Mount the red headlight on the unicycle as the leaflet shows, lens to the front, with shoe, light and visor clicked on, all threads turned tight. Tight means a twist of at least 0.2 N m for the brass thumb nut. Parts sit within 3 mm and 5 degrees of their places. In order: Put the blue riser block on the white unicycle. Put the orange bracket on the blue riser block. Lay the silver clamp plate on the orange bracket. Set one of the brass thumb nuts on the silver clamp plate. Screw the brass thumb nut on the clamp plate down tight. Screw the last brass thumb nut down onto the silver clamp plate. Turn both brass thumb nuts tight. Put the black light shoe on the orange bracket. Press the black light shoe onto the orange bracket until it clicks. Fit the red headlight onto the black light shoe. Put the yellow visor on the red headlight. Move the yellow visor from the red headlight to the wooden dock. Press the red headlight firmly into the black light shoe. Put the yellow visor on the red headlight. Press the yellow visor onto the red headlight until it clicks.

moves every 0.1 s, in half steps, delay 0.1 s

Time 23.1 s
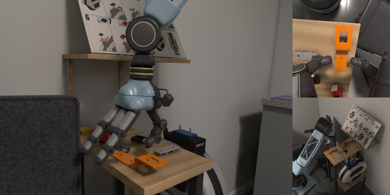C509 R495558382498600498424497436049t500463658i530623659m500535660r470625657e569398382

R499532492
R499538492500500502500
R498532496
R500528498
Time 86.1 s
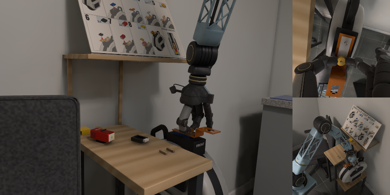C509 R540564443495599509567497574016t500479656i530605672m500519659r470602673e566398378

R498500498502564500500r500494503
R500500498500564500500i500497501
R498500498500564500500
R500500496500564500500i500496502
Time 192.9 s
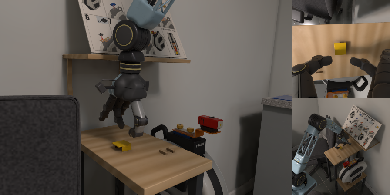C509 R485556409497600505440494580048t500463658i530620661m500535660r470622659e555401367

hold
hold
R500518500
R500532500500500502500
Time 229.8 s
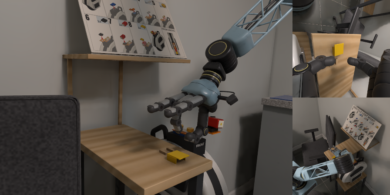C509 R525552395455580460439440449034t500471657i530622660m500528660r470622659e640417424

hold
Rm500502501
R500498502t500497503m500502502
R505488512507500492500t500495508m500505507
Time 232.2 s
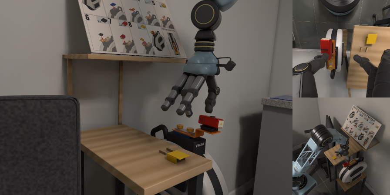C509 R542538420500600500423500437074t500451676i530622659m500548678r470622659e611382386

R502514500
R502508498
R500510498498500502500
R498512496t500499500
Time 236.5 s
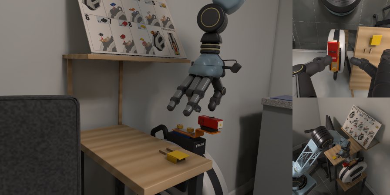C509 R547540423499600499423498437047t500464660i530621660m500534661r470625657e614382388

R523512514498500502500t500501498
R519514513498500502500t500501501m500499500
R513518509t500501503i500502498m500496498r500497502
R506520504t500501500i500504497m500501500r500501500
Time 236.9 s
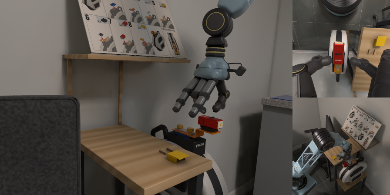C509 R551542426497600497423496437047t500463658i530621660m500533660r470625657e618384390

R502514500t500501498i500505496m500501500
Ri500504497m500502501
hold
hold
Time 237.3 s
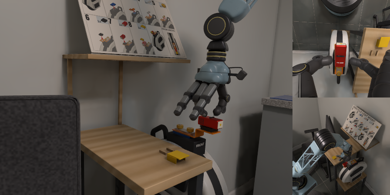C509 R552545427497600497423496437045t500464658i530625657m500533660r470625656e617385392

R500512500
R500520500
R500526502
R500522502
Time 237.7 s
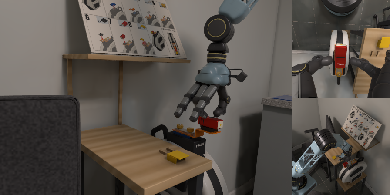C509 R552547426497600497422496437046t500464658i530625657m500533660r470625656e616386393

hold
R500504500
hold
Rt500502500m500497500
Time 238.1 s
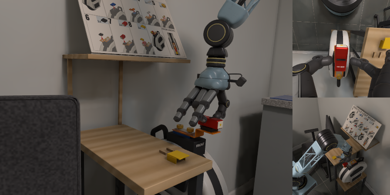C509 R552549427497600497423496437046t500464658i530625657m500533660r470625656e615387395

Rt500505500m500493500
Rt500509500m500490500
Rt500511500m500490500
Rt500506500m500495500
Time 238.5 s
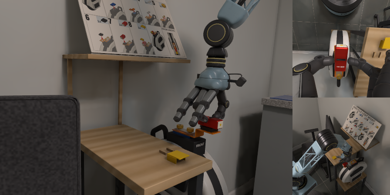C509 R552549427497600497423496437032t500470658i530625657m500526660r470625656e615387395

Rt500500499m500496498r500499501
Rt500505496i500494505m500487493r500494505
Rt500511493i500493506m500479488r500493506
Rt500513493i500492506m500477487r500493506
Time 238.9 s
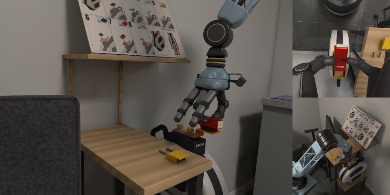C509 R552550427497600497423496437029t500472658i530622659m500524660r470622659e615387395

Rt500514494i500492506m500476488r500492506
Ri500492506r500492506
Ri500492505r500492506
Ri500492505r500492505
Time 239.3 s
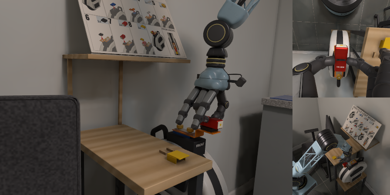C509 R552550427497600497423496437027t500472657i530612667m500523659r470613667e615387395

Ri500492505r500492505
Ri500492505r500492505
R500498500i500492504r500492504
R500496500i500493504r500495503
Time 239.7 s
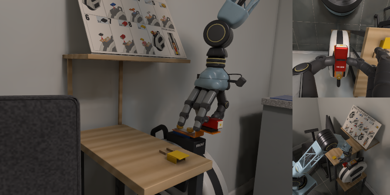C509 R552550427497600497423496437027t500472657i530602673m500523660r470603673e615387395

Ri500494503r500497502
R500496500r500497501
Rt500514493r500499500
hold
Rt500511495m500482491r500499500
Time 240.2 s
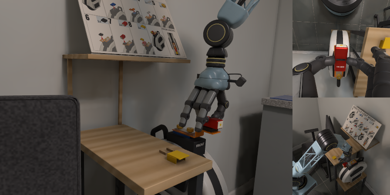C509 R552549427497600497423496437027t500472658i530595676m500523660r470598675e615387395

R500498500t500504499m500493498r500499501
R498500498t500499500m500499500
Rm500500499
Rt500499499m500500499
R500502500m500501500
Rt500498500m500503500
Rt500494500i500510495m500508500r500509495
Rt500490502i500517491m500511499r500518489
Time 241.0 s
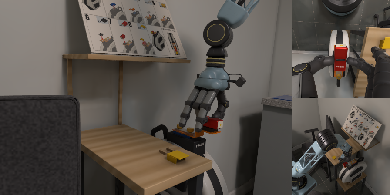C509 R552549427497600497423496437033t500469658i530595676m500525660r470597676e615387395

Rt500493502i500519489m500507500r500519487
R500496500t500498500i500515490r500516488
R502480500t500501499i500509493r500511491
R500462498i500506495r500507494
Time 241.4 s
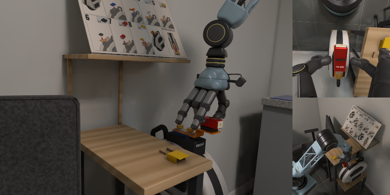C509 R552549427497600497423496437049t500462659i530615665m500534660r470617663e615387395

R493454489i500505496r500504497
R478458476
R455476453500498500500i500505496r500501499
R436494432i500503497
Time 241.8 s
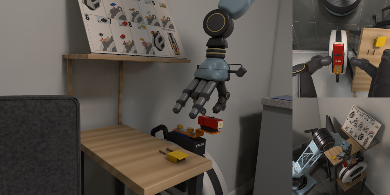C509 R550541425497600497422496437048t500463658i530621660m500534660r470624657e617383389

R427516423500498502500i500502498
R429530423498496502500i500503497
R433542425
R435546430
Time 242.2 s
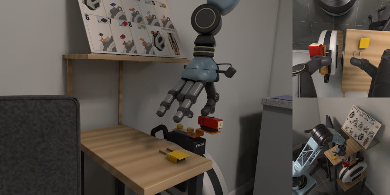C509 R537543410496600497424495435048t500463658i530622660m500534660r470624657e607383386

R436546434500498500500
R444544440
R457534453500498502500e450522503
R470524468
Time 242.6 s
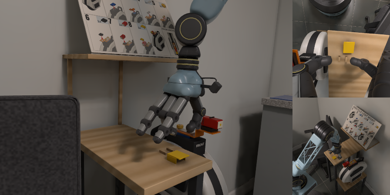C509 R524553396497600497425495434048t500463658i530622659m500534660r470624657e591388386

R487510485
R496504496
hold
hold
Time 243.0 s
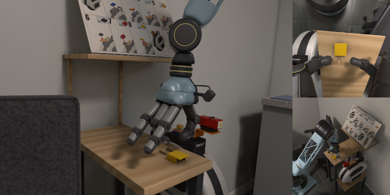C509 R520556392496600497425495434048t500463658i530622659m500534660r470624657e587391387

R500516500500498500500
R502530498
R502536498
R500530500
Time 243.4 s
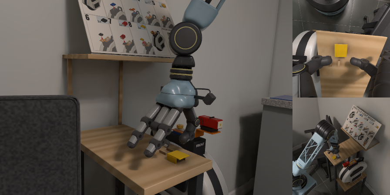C509 R520559392496600496426495433048t500463658i530622659m500534660r470624657e585392388

R500528500
R498526500
R500516498
hold
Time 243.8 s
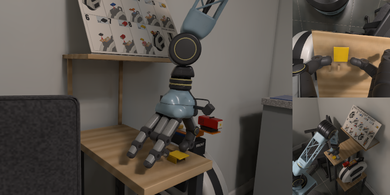C509 R520565392496600496426495433048t500463658i530622659m500534660r470624657e581396389

hold
Rt500502500i500503497m500498500
Rt500505500m500495500
Rt500508500m500492500
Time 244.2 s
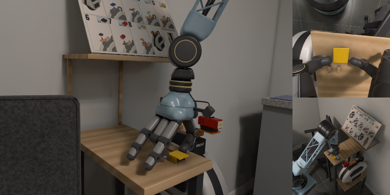C509 R520566392496600496426495433048t500463658i530622659m500534660r470624657e580396389

Rt500510500i500503497m500495500
Rt500506500m500495500
Rt500501499i500503497m500496498r500499501
Rt500503498i500499500m500490496r500495504
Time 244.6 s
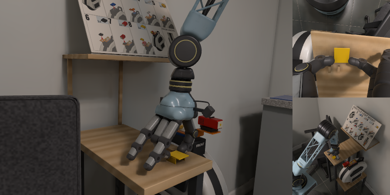C509 R520566392496600496426495433036t500470659i530621660m500530661r470624657e580396389

Rt500506496i500496503m500485493r500493506
Rt500508496i500494505r500492506
Rt500509497i500495504r500492506
Ri500496503m500487495r500492506
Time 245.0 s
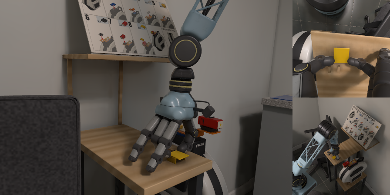C509 R520566392496600496426495433034t500470658i530613667m500527659r470617663e580396389

Rt500508497i500496502r500492505
Ri500497502r500492505
R500498500i500498501r500492505
R500484500i500495503r500492505
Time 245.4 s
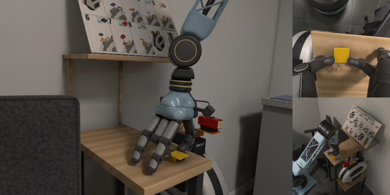C509 R520565392496600496426495433033t500470658i530609670m500527659r470607670e580396389

R502468502i500496502r500492504
R511456509t500508497i500496502m500488496r500492504
R523450518t500507498i500497502m500491497r500495502
R544446535500502502500t500498502i500521485m500507504r500526482
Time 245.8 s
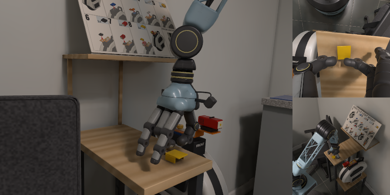C509 R521559393496600497426495433016t500477655i530604672m500516655r470597675e585392388

R561444550498504502500m500509505r500523486
R551462539t500497502r500522485
hold
R500500500500500498500
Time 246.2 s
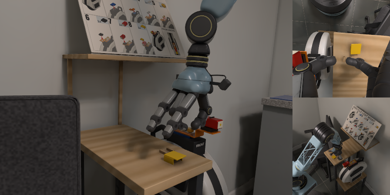C509 R531549401495600496425493435025t500475658i530623658m500523660r470622659e599386387

hold
hold
hold
hold
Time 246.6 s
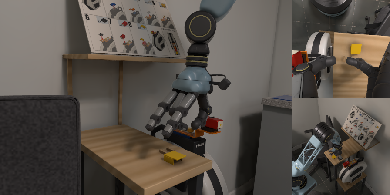C509 R531549400495600496424494435026t500474658i530624657m500524660r470624657e599386387

R490506493t500497500m500503500
R481510487500498500500t500493500m500507500
R475514480500496500500t500490500m500510500
R475514480500496500500t500490502m500509502
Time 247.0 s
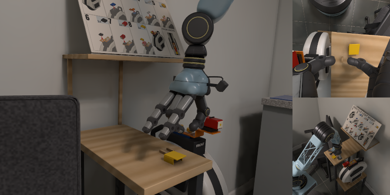C509 R528551399496600496425494434034t500470658i530624657m500528660r470624657e597387387

R475516480500496500500
R473518480500496500500m500503501
R473516478500496500500
R473514478500496500500
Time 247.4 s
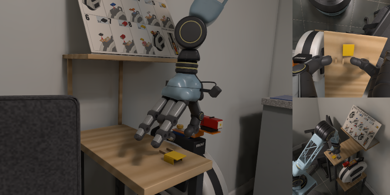C509 R523554395496600496427494432049t500462659i530624657m500535662r470624657e592389388

R477514482
R479512485500498502500
R489506491500498502500
hold
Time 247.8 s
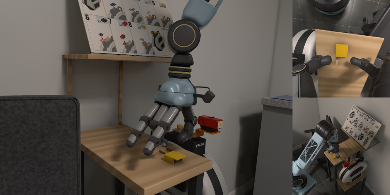C509 R518557391496600496428494431050t500462660i530624657m500536662r470624657e586391387

hold
R500516500
R500532500
R500538498
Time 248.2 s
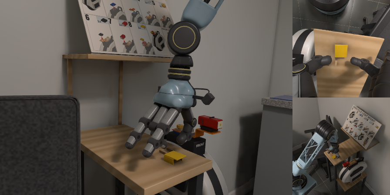C509 R518559391495600496429494430050t500462660i530624657m500536662r470624657e585392388

R500532498
R500526498
R498524500
R500516500
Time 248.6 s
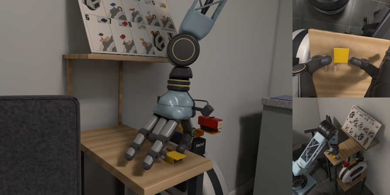C509 R518566390496600495429494430050t500462660i530624657m500536662r470624657e580396390

hold
hold
Rt500502498m500498498
Rt500506498m500495498
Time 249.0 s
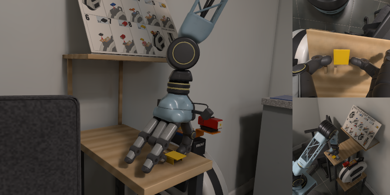C509 R518567390495600496429494430050t500462660i530624657m500536662r470624657e579397390

Rt500509499m500492499
Rt500510500m500495500
Rt500508500m500495500
Rt500502499m500497499
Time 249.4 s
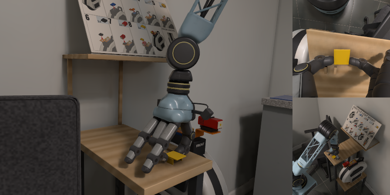C509 R518567390495600496429494430037t500470659i530624657m500530661r470624657e579397390

Rt500504497i500497503m500490496r500495505
Rt500507496i500493506m500485493r500493506
Rt500508496i500493506r500493506
Ri500492506r500492506
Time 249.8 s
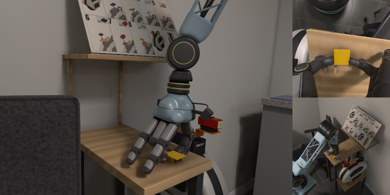C509 R518567390495600496429494430035t500470658i530620661m500529659r470619662e579397390

Ri500492506r500492506
Ri500492506r500492506
Rt500508497i500492505r500492505
R500498500i500493505r500493504
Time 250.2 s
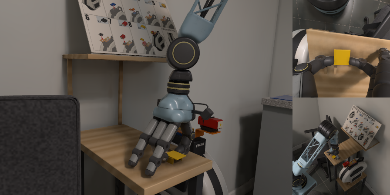C509 R518567390495600496429494430035t500471658i530611668m500529659r470610668e579397390

R500488500
R500476500i500496502r500494503
R502468502i500501499r500494503
R506466506i500502499r500494503
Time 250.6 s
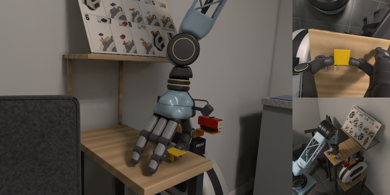C509 R518564390495600496429494430035t500471658i530604673m500529659r470602673e580396389

R515462513500504498500i500498501r500495502
R525456520500506498500i500498501r500495502
R528452524500506500500
R530454526500506500500i500498501
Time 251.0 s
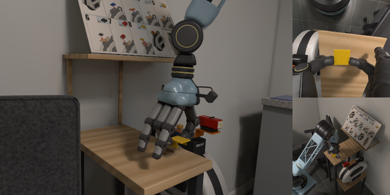C509 R522556393496600496427494432035t500471658i530604673m500529659r470596676e587391387

R527462522
R519472515500504500500
R511486509
hold
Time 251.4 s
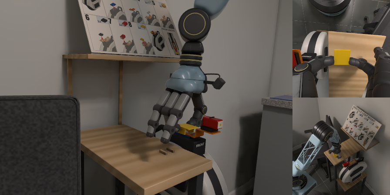C509 R526548397495600496425494434035t500471658i530602674m500529659r470595676e596386385

R500500500498500498500i500498501
hold
hold
R517490515502502500500
